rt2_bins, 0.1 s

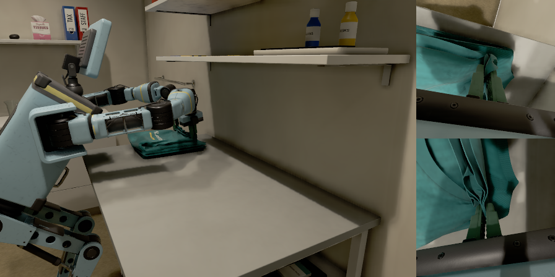R 675 -86 853, 18 7 -98, 98 1 18, 5. L 667 114 855, 18 1 -98, 98 0 18, 8. Base. Camera 31 -1339 1236, 48 83 -27, 86 -50 0

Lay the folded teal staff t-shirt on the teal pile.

0 130 128 128 128 131 128 255 129 128 128 128 130 128 242 128 128 128
